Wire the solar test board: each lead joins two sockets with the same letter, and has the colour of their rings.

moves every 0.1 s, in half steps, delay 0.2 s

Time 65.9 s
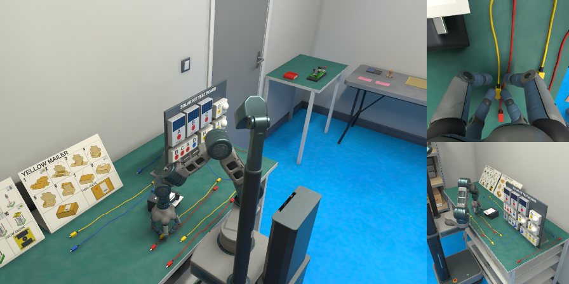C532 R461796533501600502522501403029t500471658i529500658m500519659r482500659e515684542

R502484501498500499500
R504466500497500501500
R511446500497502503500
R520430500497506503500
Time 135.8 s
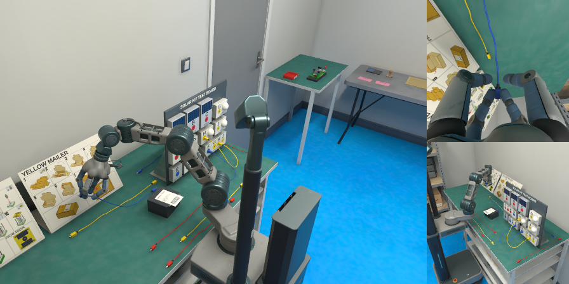C532 R386739532462589474490468406029t500471657i528500658m500519659r482500659e477685549

R539406542493530512500
R540406545493530512500
R540410549495530513500
R541416556496530514500
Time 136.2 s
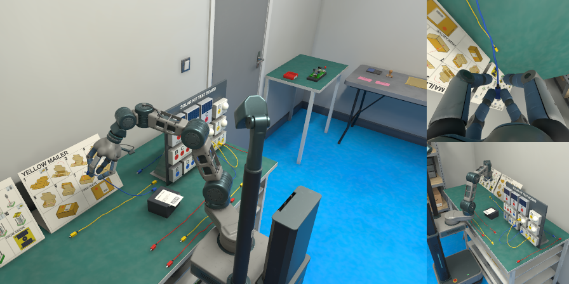C532 R393718541449583478473461412029t500471657i528500658m500519659r482500659e492679551

R542426555497528512500
R528454538497518507500
hold
R497500501
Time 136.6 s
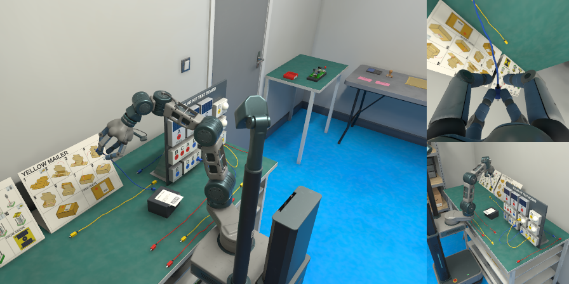C532 R402701552438578488460455420029t500471657i528500658m500519659r482500659e505675551

hold
hold
hold
hold
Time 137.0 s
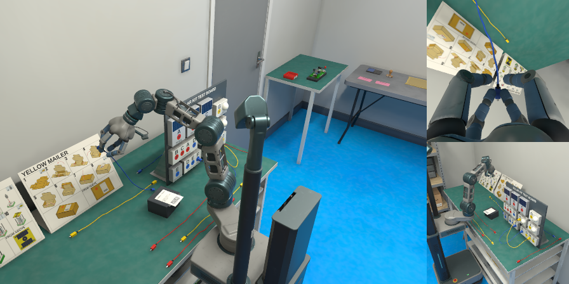C532 R402701553438577488459455421029t500471657i528500658m500519659r482500659e506675551

R519476532500512506500
R540454565499524513500
R555450586499528517500
R553460591499528517500
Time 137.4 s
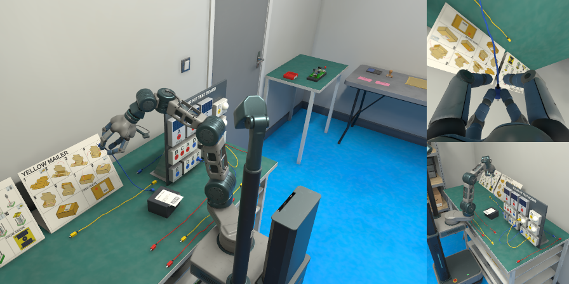C532 R404698557435575492456453423029t500471657i528500658m500519659r482500659e508675551

R550468593499526517500e566498502
R553470591501522518500
R557468591503520519500
R555462586503518519500
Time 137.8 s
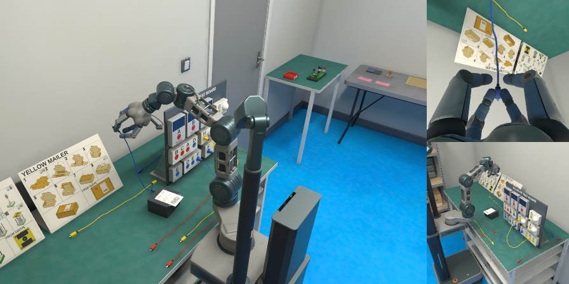C532 R415689577426567505448447433029t500471657i528500658m500519659r482500659e522674551

R554450573502516520500
R555434560502514520500
R553416533505512519500
R548408509504512517500
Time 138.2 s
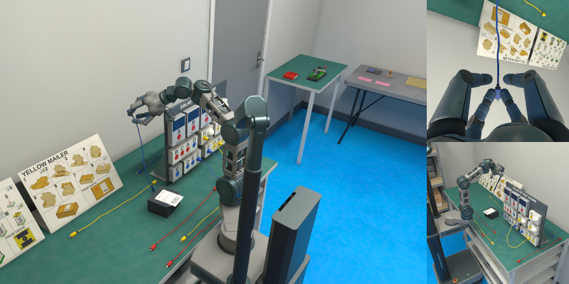C532 R427680594418555516448441438029t500471657i528500658m500519659r482500659e532673551

R548404490505512515500
R551406478505510515500
R559414468504510512500
R568426461502510510500
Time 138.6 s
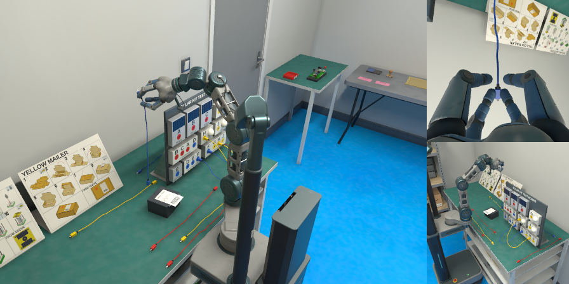C532 R437660595414544525450437441029t500471657i528500658m500519659r482500659e537673551

R582446459501512507500
R593466459501512503500
R599486459500512500500
R603502465499514497500
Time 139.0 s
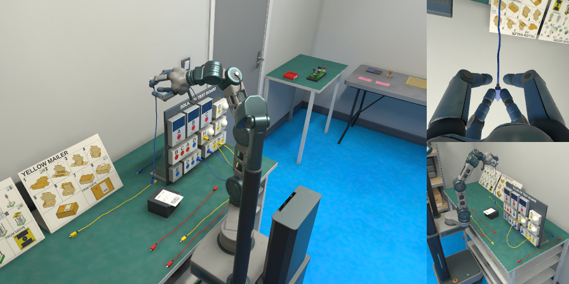C532 R453646587414538533450434444029t500471657i528500658m500519659r482500659e544673550

R603516472496514494500
R602526473496514490500
R600538479494516489500
R595550481493516486500
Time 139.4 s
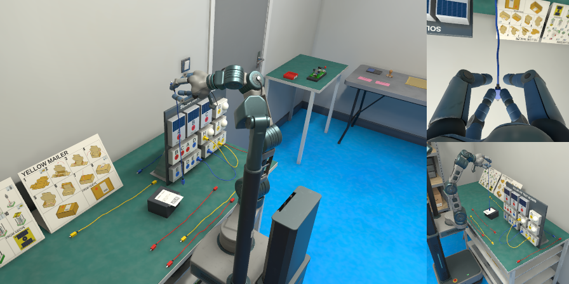C532 R475647581418540541443435450029t500471657i528500658m500519659r482500659e559674540

R583564487491514485500
R578574494491514485500
R565586501489514485500
R552594506490512483500
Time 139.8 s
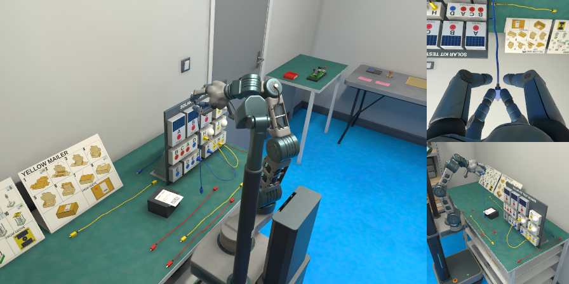C532 R495658578427549548432438460029t500471657i528500658m500519659r482500659e573675526

R544596520489510485500e502518444
R543594533489508485500e496512457
R547588548489506485500
R549578559490504487500
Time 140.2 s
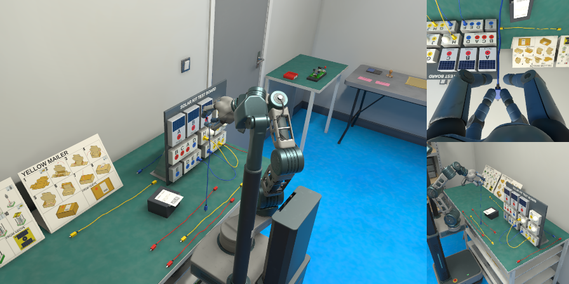C532 R506678580437560549423443470029t500471657i528500658m500519659r482500659e575679511

R549572568489502489500
R551568569491500490500
R549572568493498491500
R546576567495496491500
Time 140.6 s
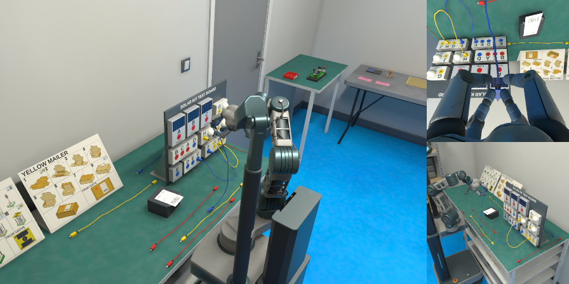C532 R516695593443568546418448476029t500471657i528500658m500519659r482500659e572678509

R538580564496494494500
R530584563496494494500
R518588562496494494500
R506592559499494493500
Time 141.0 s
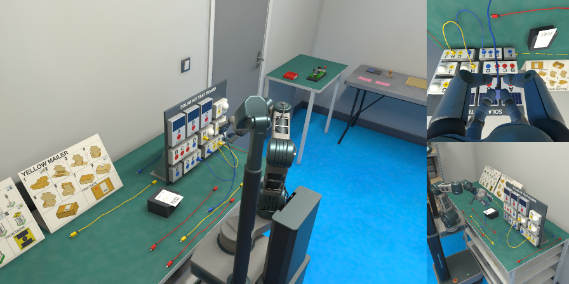C532 R526711607445573540417451474029t500471657i528500658m500519659r482500659e569675517

R490594554499494493500
R480596548498494495500
R471596544498494495500
R469598539498496495500
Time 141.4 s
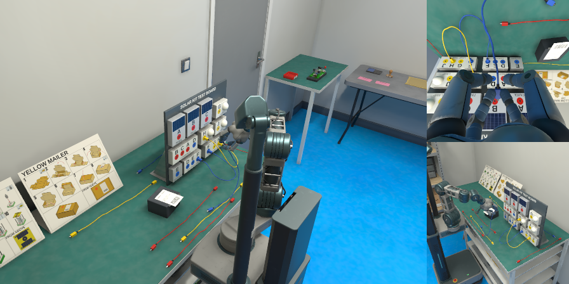C532 R526731618445576536416453471029t500471657i528500658m500519659r482500659e568674528

R465598533499498493500e492500560
R462600528499500493500
R461600525498500495500
R457598525498502495500
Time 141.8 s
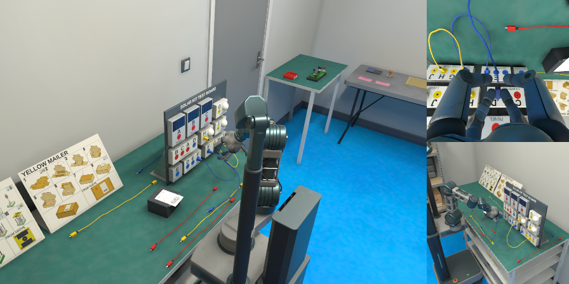C532 R520752626447578532416456469029t500471657i528500658m500519659r482500659e566674541

R453592528499502493500
R448584530497502492500
R447568532496504494500
R449552533498506495500
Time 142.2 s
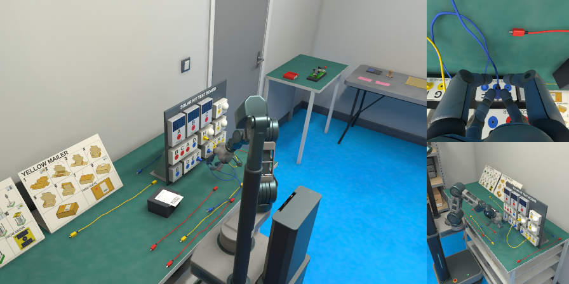C532 R511772632450581530414458470029t500471657i528500658m500519659r482500659e561675557

R455536529498506495500
R461526525497504492500
R468520519497504492500
R476514516498504495500
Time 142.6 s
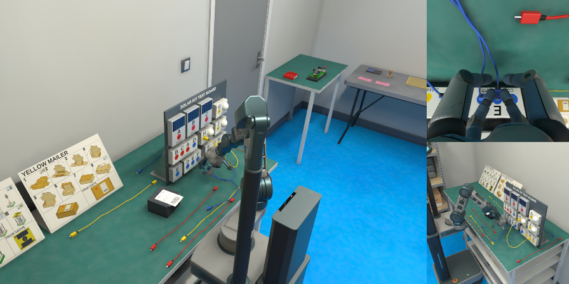C532 R502783638455584529412461474029t500471657i528500658m500519659r482500659e552679570

R485508509499504497500
R494504504499502497500
hold
hold
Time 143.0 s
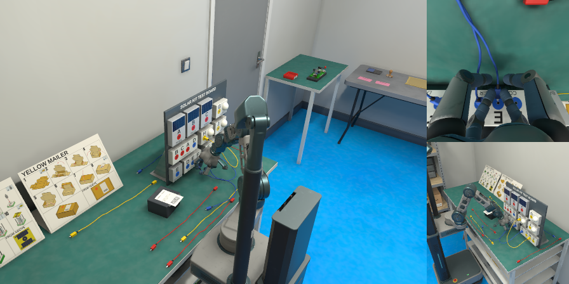C532 R498786641458586529410464477029t500471657i528500658m500519659r482500659e546681575

hold
R491500505
R485500509
R485500511
R488498508
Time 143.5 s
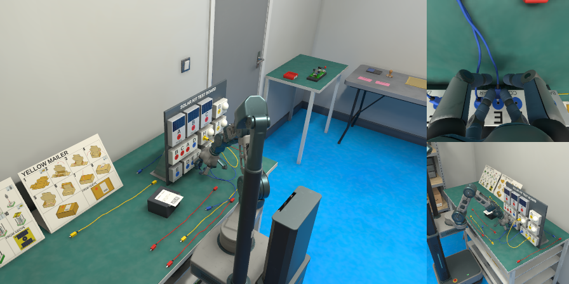C532 R497786641459586529409464477029t500471657i528500658m500519659r482500659e545681575

R491496505501500503500
R494496504504500506500
R496498505506500507500
R494498504507500509500
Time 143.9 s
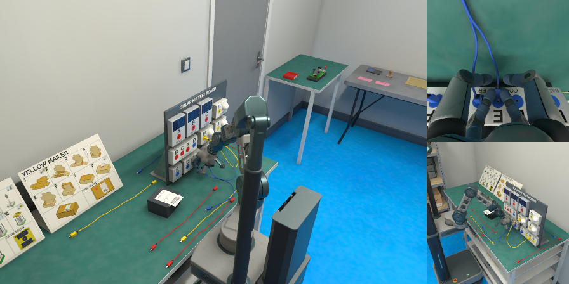C532 R494786643458586529410464477028t500471657i528500658m500519659r482500659e544681576

R494496504507500509500
R494494504507500509500
Rm500496497r504500497
Rm500495496r506500496
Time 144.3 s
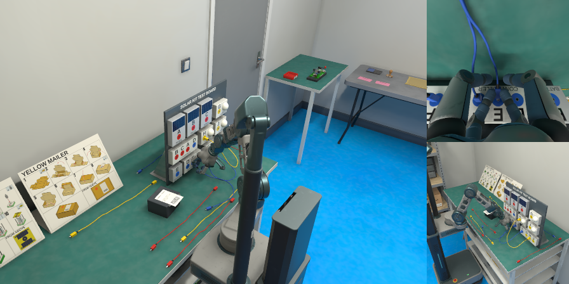C532 R494786643454583532412460476028t500471657i528500658m500518659r482500659e545682577

Rm500494496r507500495
Rm500491495r511500494
Rm500488495r514500494
Rm500486494
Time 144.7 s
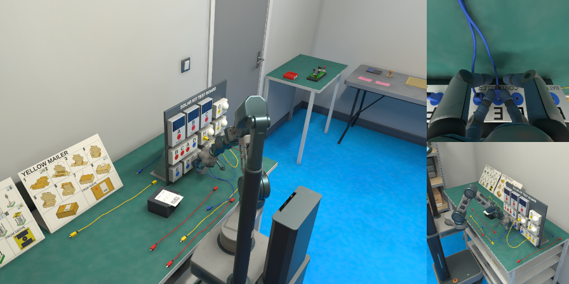C532 R494786643452581533412459475028t500471657i528500658m500518658r481500658e546682576

R493494506505498504500
R491494505506498507500
R491492505509500510500
R490490504510500513500
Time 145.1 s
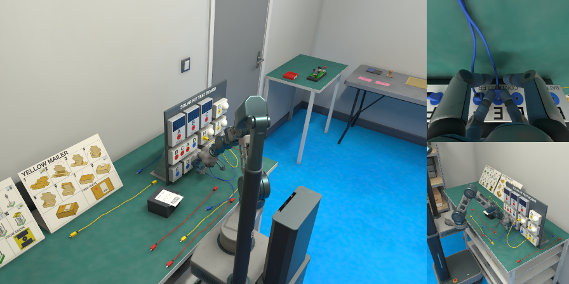C532 R494785644452581534413458475028t500471657i528500658m500518658r481500658e546682577

R489488506510500513500
R491492505506500511500
R494494504
R494496504503498503500
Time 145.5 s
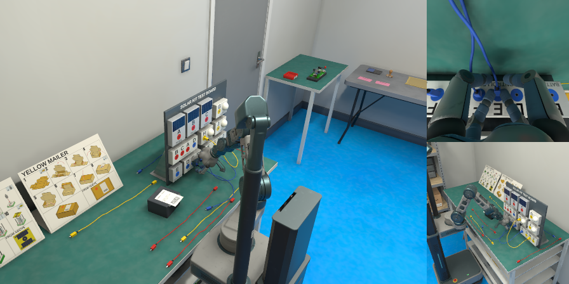C532 R493784644446575538416454472028t500471657i528500658m500518658r481500658e548682577

hold
R495502502
R495504502
R492504503
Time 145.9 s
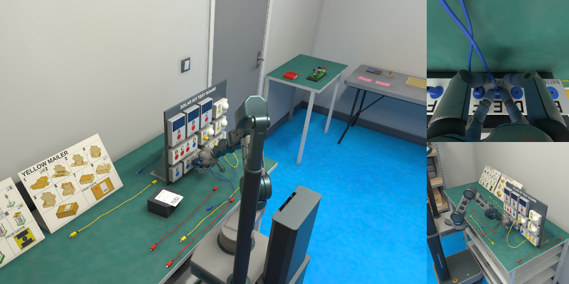C532 R493783644444573539417452471027t500471657i528500658m500518658r481500659e549682577

hold
hold
Rm500508500r494500500
Rr492500500
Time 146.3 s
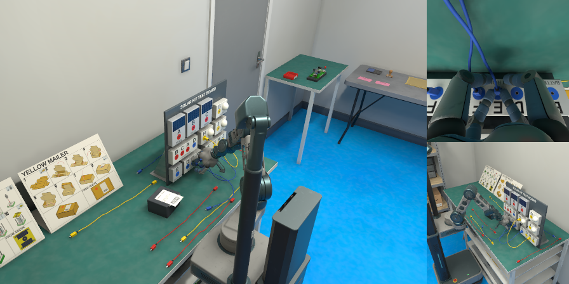C532 R493784644444573539417452471027t500472657i528500658m500517658r481500658e548683578

Rm500508499r492500499
Rm500507500r491500500
Rr491500502
Rm500504502r493500504
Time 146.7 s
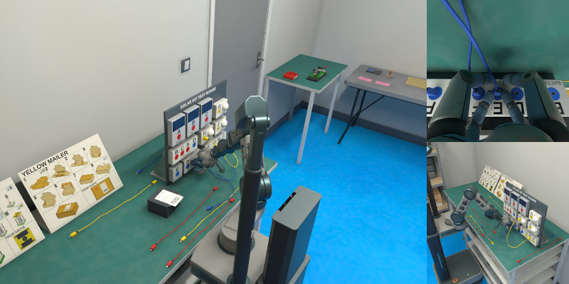C532 R492784645444573539417452471033t500471657i528500658m500524657r477500657e548683578

Rm500502503r499500503
Rm500497502r504500502
Rm500495501r506500501
Rm500496501r505500501
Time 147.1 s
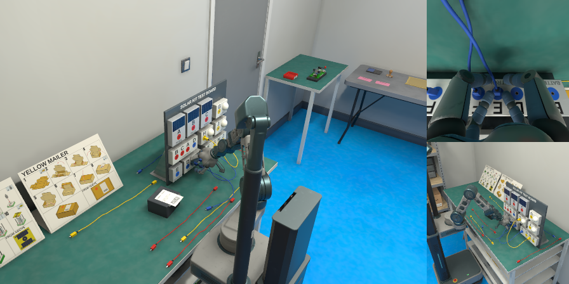C532 R492784645444573539417452471034t500472657i528500658m500525657r476500658e548683578

hold
Rm500505499r494500500
R498502499501500503500m500508499r492500499
R504496495506500511500
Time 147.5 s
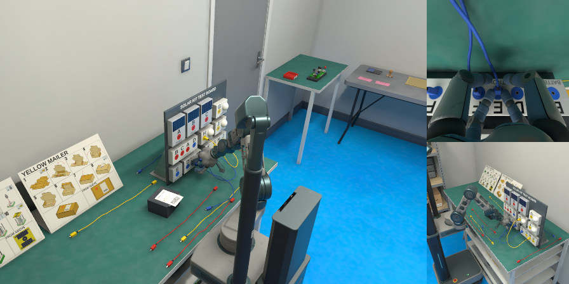C532 R492784645444573539417452471031t500471657i528500658m500521659r480500659e548683578

R512488492514500519500m500508500r491500500
R516486492516502524500m500504500r494500501
R516490492514502523500m500498500r501500500
R511494494511500515500m500495500r504500500
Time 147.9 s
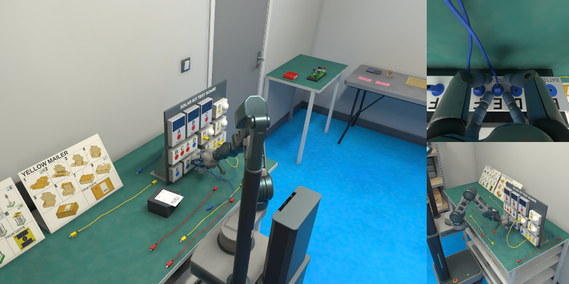C532 R493782644437565544422446468039t500472657i528500658m500529657r472500658e551683578

R505496498506500507500
R501498498501500503500r503500499
hold
hold
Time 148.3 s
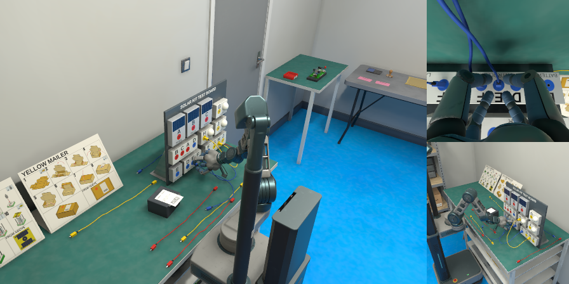C532 R495781643432555548427441465035t500472657i528500658m500525657r475500658e556686580

hold
R498504499
R498506499
hold
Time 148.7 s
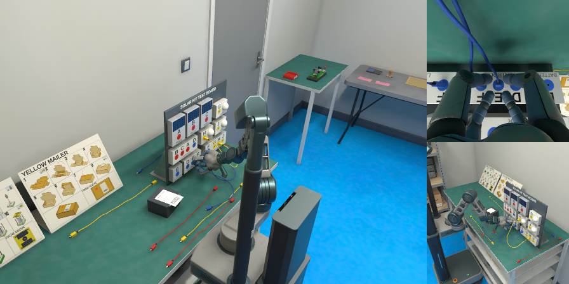C532 R495781643432555548427441465034t500472657i528500658m500525657r476500657e556686580

hold
hold
Rt500513501i492500501m500492501r508500501
hold
Rt500512500i492500501m500493500r507500500
